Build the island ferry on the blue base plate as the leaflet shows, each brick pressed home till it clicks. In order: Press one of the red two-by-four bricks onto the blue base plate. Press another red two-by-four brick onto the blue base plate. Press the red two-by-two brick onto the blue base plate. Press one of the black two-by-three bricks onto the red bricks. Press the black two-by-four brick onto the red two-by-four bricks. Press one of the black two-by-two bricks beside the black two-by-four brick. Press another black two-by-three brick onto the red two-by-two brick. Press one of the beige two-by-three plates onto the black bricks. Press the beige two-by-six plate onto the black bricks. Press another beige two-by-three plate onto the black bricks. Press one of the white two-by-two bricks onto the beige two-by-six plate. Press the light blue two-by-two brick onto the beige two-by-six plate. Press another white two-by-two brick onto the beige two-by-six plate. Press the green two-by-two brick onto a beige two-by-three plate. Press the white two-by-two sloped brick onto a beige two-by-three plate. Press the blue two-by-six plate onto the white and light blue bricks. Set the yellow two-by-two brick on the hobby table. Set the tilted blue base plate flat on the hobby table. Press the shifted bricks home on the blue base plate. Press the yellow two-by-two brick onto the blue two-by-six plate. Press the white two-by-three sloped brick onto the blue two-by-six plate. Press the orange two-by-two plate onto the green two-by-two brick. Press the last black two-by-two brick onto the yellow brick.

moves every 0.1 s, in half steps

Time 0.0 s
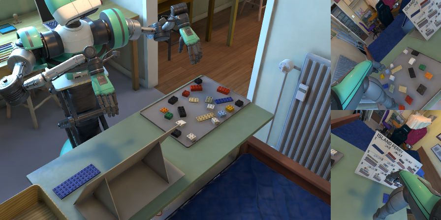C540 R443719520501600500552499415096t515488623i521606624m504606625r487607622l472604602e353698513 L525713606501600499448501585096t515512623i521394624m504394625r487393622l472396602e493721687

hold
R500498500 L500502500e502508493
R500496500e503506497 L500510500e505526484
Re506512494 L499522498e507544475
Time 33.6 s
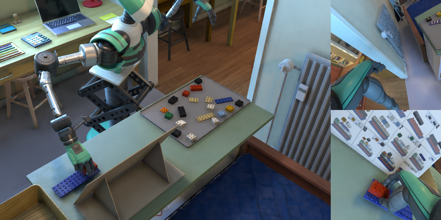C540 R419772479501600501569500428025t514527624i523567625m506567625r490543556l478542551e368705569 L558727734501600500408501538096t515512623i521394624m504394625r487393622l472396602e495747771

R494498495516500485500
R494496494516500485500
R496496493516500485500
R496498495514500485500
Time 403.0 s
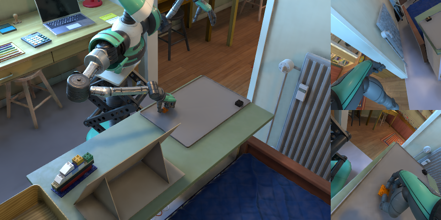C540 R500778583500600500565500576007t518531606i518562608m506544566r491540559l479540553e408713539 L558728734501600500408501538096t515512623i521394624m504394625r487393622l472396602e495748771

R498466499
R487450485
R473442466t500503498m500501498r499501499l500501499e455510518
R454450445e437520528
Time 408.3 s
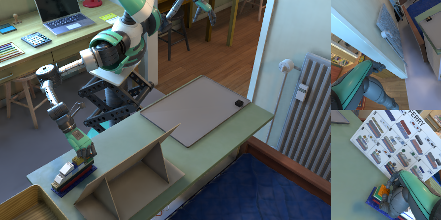C540 R420762489501600498581498442008t518531606i518563607m506545562r490543556l478542551e365726576 L558728734501600500408501538096t515512623i521394624m504394625r487393622l472396602e496748771

R498520501
R498522499499500498500
R498524501
R496528501
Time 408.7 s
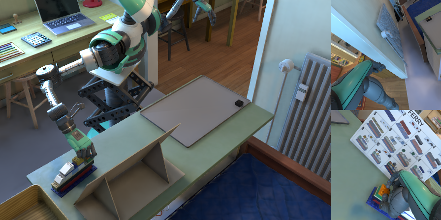C540 R420763489502600496581496442008t518531605i518563607m506545562r490543556l478542551e365727577 L558728735501600500408501538096t515512623i521394624m504394625r487393622l472396602e496748771

R496532501
R501504496500500500500
R501502496502500501500
hold
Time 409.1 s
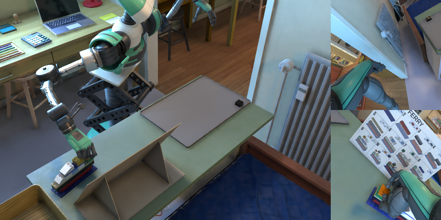C540 R420762488502600497581496442008t518531606i518563607m506545562r490543556l478542551e365726577 L558728734501600500408501538096t515512623i521394624m504394625r487393622l472396602e496748771

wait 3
R498502501t500502499i501495499
R498500501t500501500i500498500
Rt500499500i500501500
R498500501t500498500i500502500
R498498501t500497500i500503500
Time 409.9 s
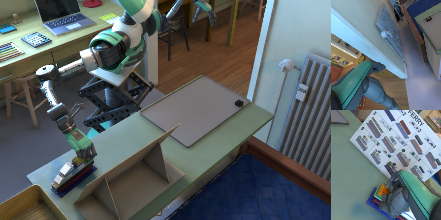C540 R420762488502600497581497442009t518530606i518563607m506545562r490543556l478542551e365726577 L558728734501600500408501538096t515512623i521394624m504394625r487393622l472396602e496748771

R498494501t500497500i500503500
R500492500t499497500i499503500m500500501r500500501l500500501
R500492500m500499505r500500503l501498503
R500494500m500498507r500499504l501497504
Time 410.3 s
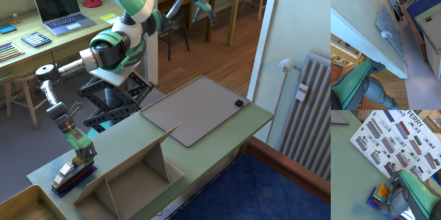C540 R420761489502600497581497442014t517527606i517567608m506545564r490542557l478542552e364726577 L558728734501600500408501538096t515512623i521394624m504394625r487393622l472396602e496748771

Ri500501500m500498507r500498507l500499503
Rm500499507l500499502
Rm500500505r500500504l500500502
R500498500r500500502
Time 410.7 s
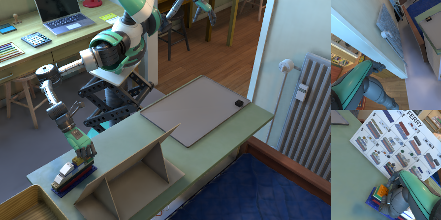C540 R420761489502600497581497442014t517526606i517568608m506543573r490541564l478540555e364726577 L558728734501600500408501538096t515512623i521394624m504394625r487393622l472396602e496748771

R502486501r500500502l500500502
R504472505
R504468507l500500502
R504472505
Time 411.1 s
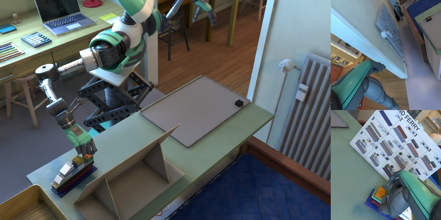C540 R420756489502600497581497442014t517526606i517568608m506543574r490541566l478540558e364724577 L558728734501600500408501538096t515512623i521394624m504394625r487393622l472396602e496748771

R503482503
Rl501500501
R500500500
hold
Rl500499501
Rt501497505i500504506m500500505
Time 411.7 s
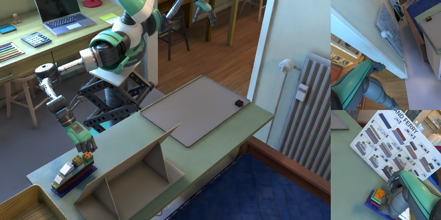C540 R421754490502600497581497442014t517526606i517568608m506543574r490540566l479539559e364724577 L558728734501600500408501538096t515512623i521394624m504394625r487393622l472396602e496748771

Rt501488514i500516515m499505523
Rt500474518i502529517m499528544
Rt500469512i503529510m500552544
Rt500473504i505520502m501553528
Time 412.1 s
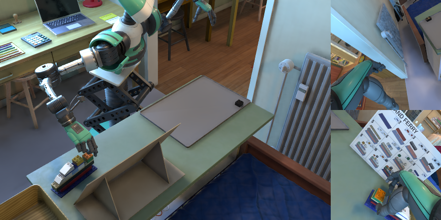C540 R421754490502600497581497442063t518503624i518596626m505566617r490540566l479539560e364724577 L558728734501600500408501538096t515512623i521394624m504394625r487393622l472396602e496748771

Rt498485499i505510499m502539509
Ri504504499m501519501
hold
R500500500t499503501i501497501m500497500
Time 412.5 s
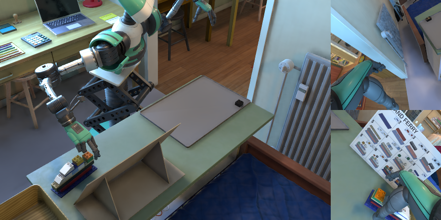C540 R421754490502600497581497442096t516488623i523604625m506606626r490540566l479539560e364724577 L558728734501600500408501538096t515512623i521394624m504394625r487393622l472396602e496748771

R502504499497502503500t499509501i500492500m500490499
R502510501492502507500t499511501i500489500m500489499
R503512503486502510500t500512500i500491499m500489499
R505512503483502514500t500511500i500490500m500488501
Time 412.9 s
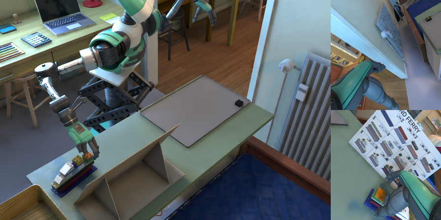C540 R421756490497600492581497441079t515499624i523593625m506594625r490540566l479539560e363723579 L558728734501600500408501538096t515512623i521394624m504394625r487393622l472396602e496748771

R504516501481502518500t500511500i500488500m500487500
R502518501477504520500t500514500i500487500m500488500e493498517
R502518501475504520500t500502500i500501500m500500499
R504516501477502520500t500506500i500499500m500498500r500500499l500501499
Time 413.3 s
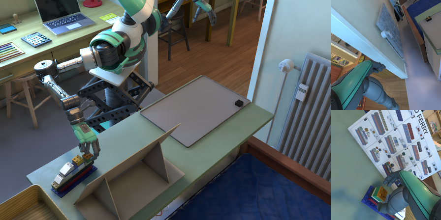C540 R421759489483596476579499439053t515513625i524581625m506581625r490540566l479539560e362722582 L558728734501600500408501538096t515512623i521394624m504394625r487393622l472396602e496748771

R502516499479502519500t500499500i500497500m500498500r500500501l500501500
R501518498482502516500t500503500i500496500
R496524495486502510500t500504500i500495500m500495500r500500501
R491530490t500505500i500499500m500499500r500500499l501500500
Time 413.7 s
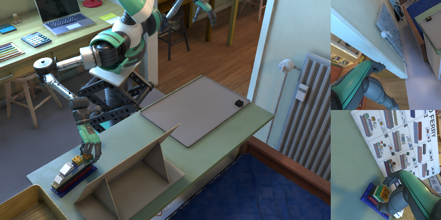C540 R421763488471589464578500438050t515514625i523579626m506579625r490540566l478540560e361721584 L558728734501600500408501538096t515512623i521394624m504394625r487393622l472396602e496748771

R491528490499500502500t500501500i500498500m500499500r500500499
R493520492t500501500i500498500m500499500
R496512495t500506499i500496499m500496499r500500498l500500498
Rt500502500i500499500m500499500r500500501l500499500
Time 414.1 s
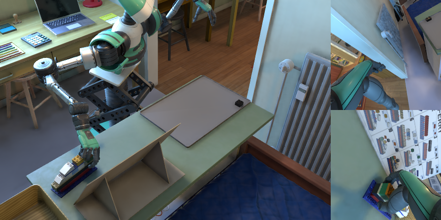C540 R419768486470588464578501438044t515517624i523576625m506577625r490540565l479540559e361721583 L558728734501600500408501538096t515512623i521394624m504394625r487393622l472396602e496748771

Rt500499500i500501500r500500501
Rt500497500
Rt500502500i500497500m500498500
Rt500505500i500495500m500496500
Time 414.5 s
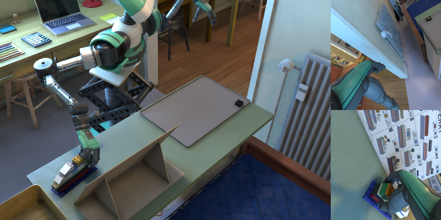C540 R419768486470588464578500438042t515518624i523575625m506576625r490540566l479539559e361721583 L558728734501600500408501538096t515512623i521394624m504394625r487393622l472396602e496748771

Rm500496500
Rt500504500i500495500m500496500
Rt500504500i500495500m500496500
Rt500504500i500495500m500496500
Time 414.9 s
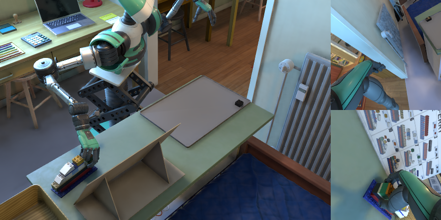C540 R419768486470588464578500438031t515523624i523569625m506570625r490540566l479539559e361721583 L558728734501600500408501538096t515512623i521394624m504394625r487393622l472396602e496748771

Rt500504500i500495500m500496500
Rt500499500i501500500m500496500
Rm500496501
Rt500508498i499495499m500498499
Rt502527492i498486496m500491496r500500497l500501498
Rt504541483i497479493m499484492l501500497
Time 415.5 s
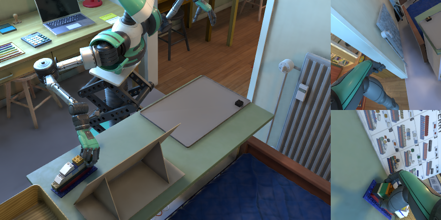C540 R419768486470588464578500438027t515525624i524567625m506567625r490540566l479539559e361721583 L558728734501600500408501538096t515512623i521394624m504394625r487393622l472396602e496748771

Rt505544480i497477492m499481491
Ri497477491r500500497l501500497
Rm499480491r500500497
Rl500500498
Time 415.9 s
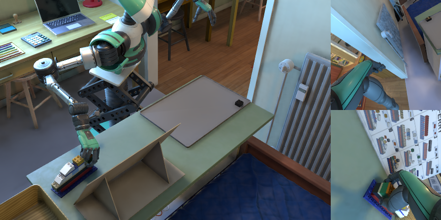C540 R419768486471588464578500438025t515526624i524566625m506567625r490540562l479539555e361721583 L558728734501600500408501538096t515512623i521394624m504394625r487393622l472396602e496748771

Rr500500497l500500498
hold
R500502500r500500497l500501498
R498506501
R498510501502500499500e501512502
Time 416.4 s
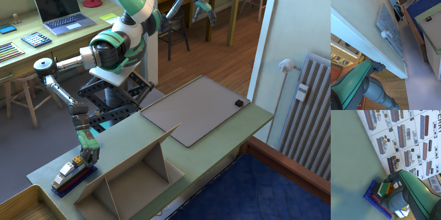C540 R419768486471588463578500438025t515526624i524566625m506566625r491540558l479540553e361721583 L558728734501600500408501538096t515512623i521394624m504394625r487393622l472396602e496748771

R496512501r499501499l500501499e501510502
R496516499502500499500
R496518499
R496518499r500501499l500501499
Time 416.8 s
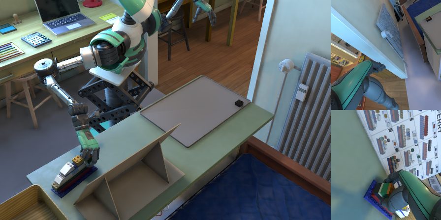C540 R419769486472588463578499438025t514526624i524566625m505566624r490541557l478541552e361722583 L558728735501600500408501538096t515512623i521394624m504394625r487393622l472396602e496748771

hold
R496518499504500501500
Rt507542480r500502499
hold
R496516499
R498510499
R498502501
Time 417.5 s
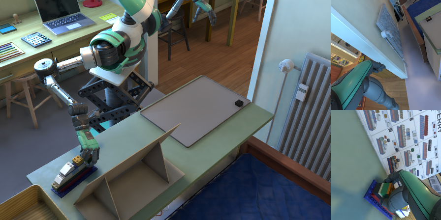C540 R419769486472589464578499438025t514526624i524566625m505566624r490543556l478542551e361722583 L558728734501600500408501538096t515512623i521394624m504394625r487393622l472396602e496748771

R498502501
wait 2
Rt504533487i497482494m500486494
Rt501512497i499494498m500495498
R500502500t500499500i500501500m500501500
Rt500499500i500501500
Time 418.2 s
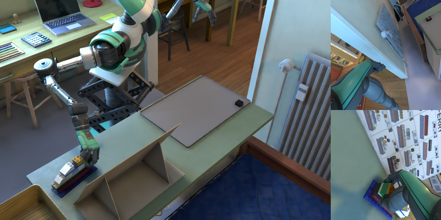C540 R419768486472589464578500438027t515525624i524567625m506567625r490543556l478542551e361722583 L558728734501600500408501538096t515512623i521394624m504394625r487393622l472396602e496748771

Rt500499500i500502500m500502500
Rt500499500i500502500m500502500
Rt501494500i500506500m500506500r500499501l500499501
Rt501490499i500509500m500510500r500499502
